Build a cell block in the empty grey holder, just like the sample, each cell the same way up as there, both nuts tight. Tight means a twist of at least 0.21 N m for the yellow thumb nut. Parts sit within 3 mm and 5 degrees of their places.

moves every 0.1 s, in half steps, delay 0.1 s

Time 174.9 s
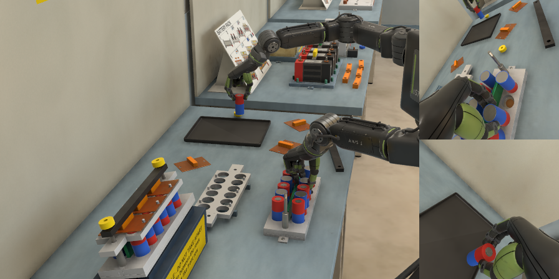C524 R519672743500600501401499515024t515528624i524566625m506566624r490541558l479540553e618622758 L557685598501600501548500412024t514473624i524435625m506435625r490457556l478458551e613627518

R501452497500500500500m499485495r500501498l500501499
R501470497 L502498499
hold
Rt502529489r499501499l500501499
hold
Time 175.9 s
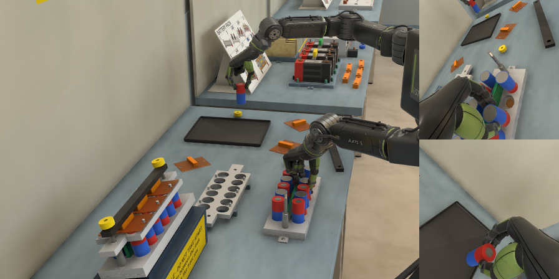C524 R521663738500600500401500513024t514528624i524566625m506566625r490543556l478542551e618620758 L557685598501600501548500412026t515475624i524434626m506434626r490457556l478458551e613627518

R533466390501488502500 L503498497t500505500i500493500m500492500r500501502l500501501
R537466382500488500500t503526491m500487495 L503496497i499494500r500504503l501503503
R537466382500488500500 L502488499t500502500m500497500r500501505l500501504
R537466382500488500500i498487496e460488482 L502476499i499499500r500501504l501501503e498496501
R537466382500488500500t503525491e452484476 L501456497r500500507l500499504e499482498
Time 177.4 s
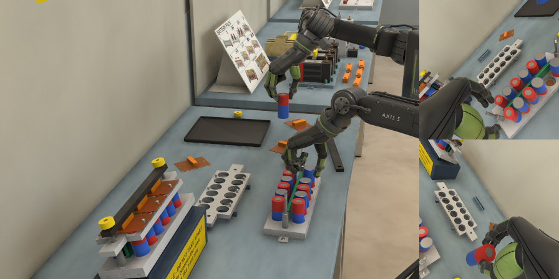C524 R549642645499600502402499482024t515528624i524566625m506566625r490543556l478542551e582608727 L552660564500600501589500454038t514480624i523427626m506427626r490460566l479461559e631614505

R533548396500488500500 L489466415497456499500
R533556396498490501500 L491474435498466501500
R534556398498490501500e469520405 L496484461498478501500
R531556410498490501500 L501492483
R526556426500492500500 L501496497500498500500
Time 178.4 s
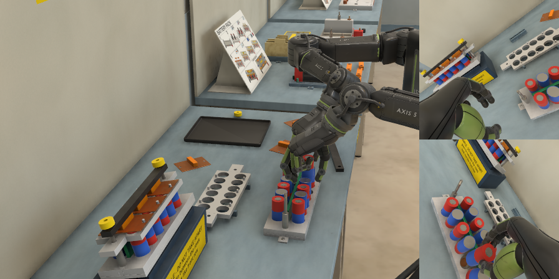C524 R560674607499600502405500468024t515528624i524566625m506566625r490543556l478542551e568621690 L550654546500600500599500483038t514480624i523427626m506427626r490460566l479461559e638612502

R501526502e501516502
R501510502e500506500
hold
hold
hold
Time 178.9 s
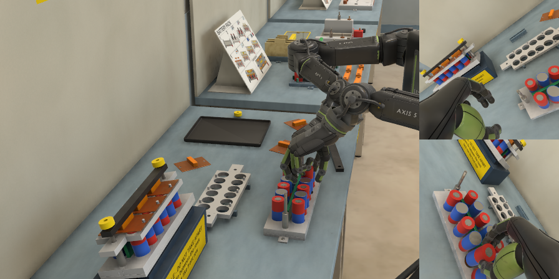C524 R560680607499600501405499468024t515528624i524566625m506566625r490543556l478542551e568625690 L550654546500600500599500483038t514480624i523427626m506427626r490460566l479461559e638613502

hold
hold
R501498504 L502498506
R500500506
L502498506
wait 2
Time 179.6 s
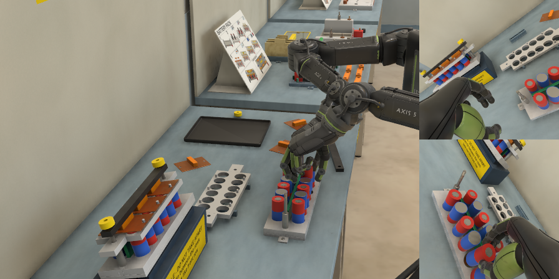C524 R560680607499600501405499468024t515528624i524566625m506566625r490543556l478542551e568625690 L550654547500600500599500483038t514480624i523427626m506427626r490460566l479461559e638612502

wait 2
R505498503499500503500
R505502503
R505504503
R503506503
R503508503
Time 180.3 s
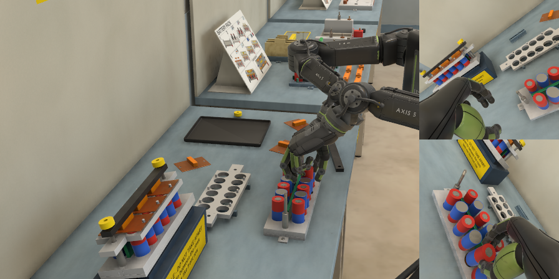C524 R560681607498600501405498469024t515528624i524566625m506566625r490543556l478542551e568625690 L550654547500600500599500483038t514480624i523427626m506427626r490460566l479461559e638613502

R503512501
R503514501
R501512502
R501508502
hold
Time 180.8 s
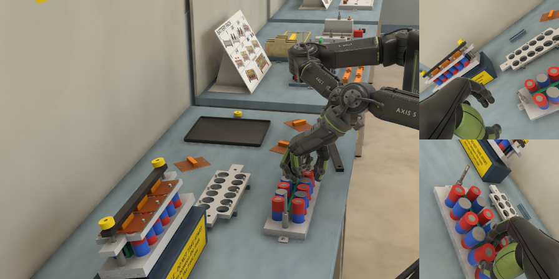C524 R560684607498600501405498468024t515528624i524566625m506566625r490543556l478542551e568628690 L550654547500600500599500483038t514480624i523427626m506427626r490460566l479461559e638613502

hold
hold
Rt502513496i499493498m500493497 L492504515t501512500i500488500m500488500
Rt499500500i500499500m500499500 L479510532t501521500i500479500m500479500e465494516
Rt500498500i500502500m500502500 L462520557498502501500e444492527
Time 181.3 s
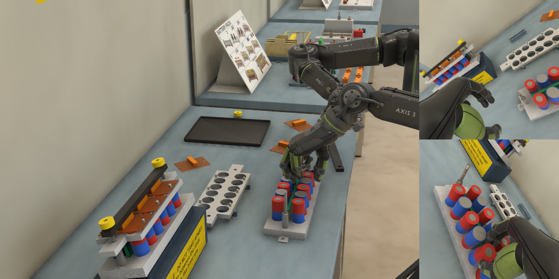C524 R560685607498600501405498468024t515528624i524566625m506566625r490543556l478542551e568628690 L550654547500600500599500484038t514480624i523427626m506427626r490460566l479461559e637613503

Rt500497500i500505500m500504500 L445528577498506501500t500512500
Rt500495500i500507500m500507500r500499502l500499501 L437536590500506500500
R501496504t501495500i499507500r500497504l501497503 L434538593501504502500
R503488501t500497500i499504500m500503500r500499505l500499504 L434536593501504502500
R503474501r500499503l501498504 L434536593501506502500e421512574
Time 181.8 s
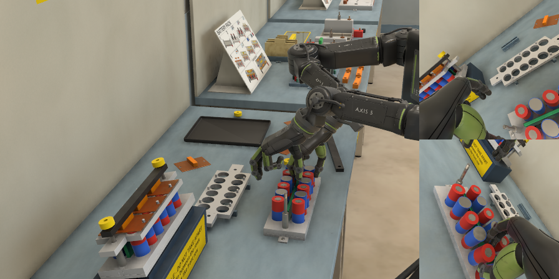C524 R560685607498600501405498468035t514522624i524572625m507572625r490543557l478541551e568628690 L536661565501600500598499480080t515501624i523406626m506406626r490460566l479461559e617613514

R503452501i500499500r500501504l501499506 L435536595
R502430506m500499500 L435536595499504503500
R501422521r500501503e499456521 L435538595499506503500
R497428541i500499500r500500502 L434538593501506502500
R490446573 L436538588501504502500
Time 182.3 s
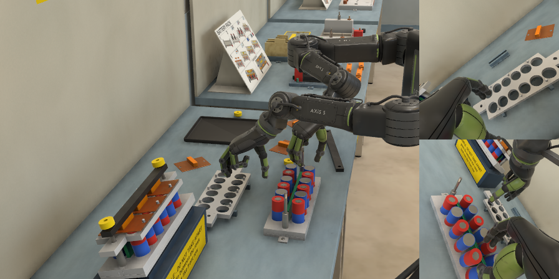C524 R560671609498600501405498469038t515520624i524573625m507573625r490542563l479539559e568621692 L516673592501600500597499475080t515501625i523406626m506406626r490460566l479461559e597618537

R488466603499498498500r500499501e527480613 L442542580501504502500
R485476621r500499501 L459546560
R484478625499498498500 L478548537
R486480623r500499501 L492538513499500504500
R487482620500498500500 L500526500
